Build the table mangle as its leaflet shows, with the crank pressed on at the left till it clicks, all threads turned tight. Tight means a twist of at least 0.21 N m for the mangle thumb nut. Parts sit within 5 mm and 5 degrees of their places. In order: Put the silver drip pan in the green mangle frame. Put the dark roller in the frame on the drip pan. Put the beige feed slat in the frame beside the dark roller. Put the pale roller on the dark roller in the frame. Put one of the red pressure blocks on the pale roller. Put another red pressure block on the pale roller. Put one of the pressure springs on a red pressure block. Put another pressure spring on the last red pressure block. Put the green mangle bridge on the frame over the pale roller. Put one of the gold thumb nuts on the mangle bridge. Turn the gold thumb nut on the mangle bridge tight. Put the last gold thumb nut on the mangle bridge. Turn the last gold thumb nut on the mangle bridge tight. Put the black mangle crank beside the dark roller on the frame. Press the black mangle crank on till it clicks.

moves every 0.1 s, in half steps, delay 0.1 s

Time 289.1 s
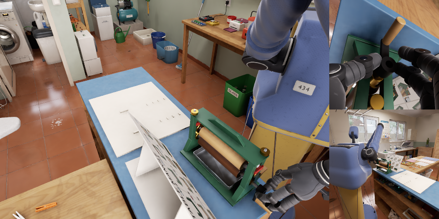C538 R584655341458588524447498415021t500485676i515531678m485526681e565492360

hold
hold
R502496501
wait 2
R501498504
R499498506
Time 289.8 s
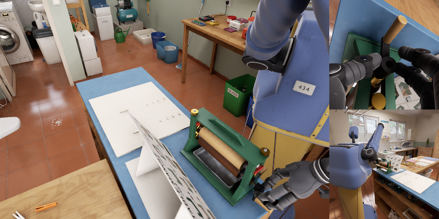C538 R583655342458588524447498415021t500485676i515531678m485527681e564491360

R498496509
R498496509
R498496509
R498496509
R498496507
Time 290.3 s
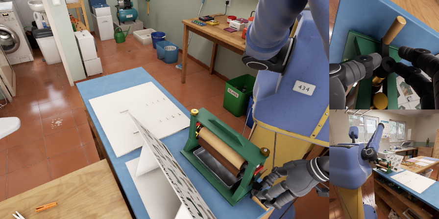C538 R582655343458588524447498415021t500485676i515531678m485527681e563491361

R499496506
hold
hold
R502496501
hold
Rt500499501m500491498
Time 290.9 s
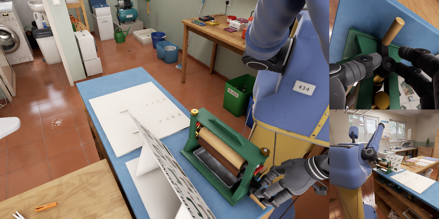C538 R581655345458588524447498415021t500485676i515531678m485527681e562491361

Rt500499500m500497499
Ri500501500m500501500
Rt500499499i500503500m500502500
R504496499t500498500i500504500m500503500
R512498489t500496500i500505500m500504500
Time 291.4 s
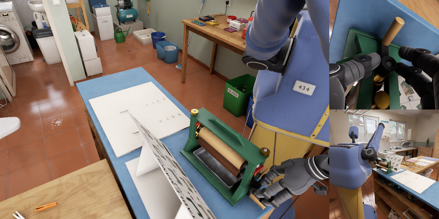C538 R581655345458588524447498415024t500483676i515532678m485529682e562491361

R520498481t500486500i500508500m500507498
R528500487i500505500m500503497
R532500503i500501500m500500497e520502491
R532500513i500496500m500498498
R527498516i500494500m500498499
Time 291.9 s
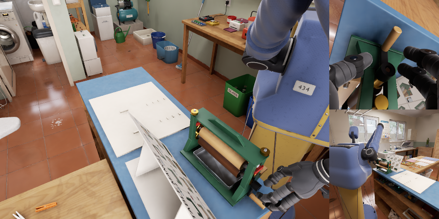C538 R586655342458588524447498415044t500469676i515539678m485533679e566492359

R517498512i500493500
Rm500499500
hold
hold
hold
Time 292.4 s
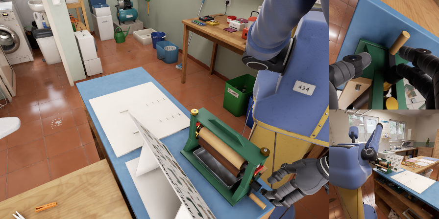C538 R589655345458588524447498415040t500468676i515531678m485531678e568492359

hold
R502498501
R499500504
R498500507
R498498507
R498498507
R498498507
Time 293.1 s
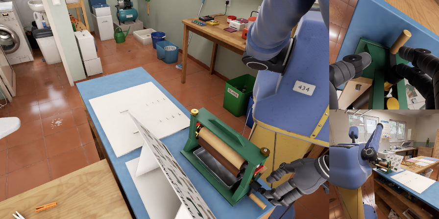C538 R589656345458588524447498415040t500468676i515531678m485531678e567492359

R498498507
Rm500499500
hold
Rm500498500
hold
R503496497
R515490484
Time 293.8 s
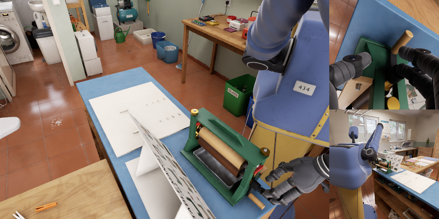C538 R588656346458588523448498415040t500468676i515531678m485531678e566491359

R526476469
R535458457
R535442457m500501500e533470517
R530430464e531462527
R526428469e526462531
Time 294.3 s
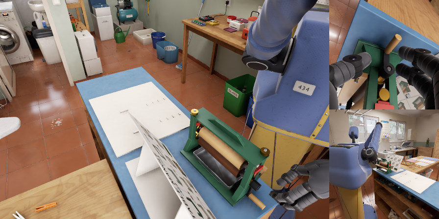C538 R594648338458588524447498415039t500468676i515531678m485530678e572488361

R521436474e521470526
R514456482e514482517
R508480492
hold
R502498501
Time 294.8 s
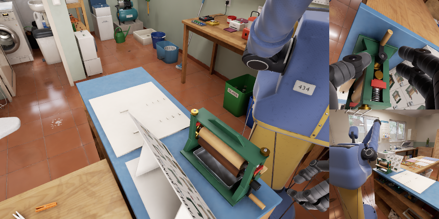C538 R598635332459588524447498415040t500468676i515531678m485531678e576480368

hold
hold
hold
hold
hold
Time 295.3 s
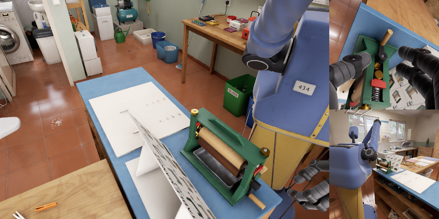C538 R598634332458588524447498415040t500468676i515531678m485531678e576480368

hold
hold
hold
hold
hold
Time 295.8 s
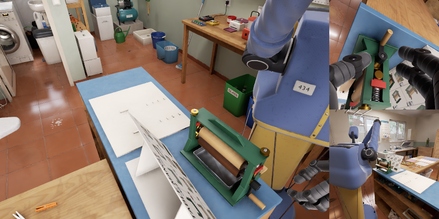C538 R598634332458588524447498415040t500468676i515531678m485531678e576480368

done
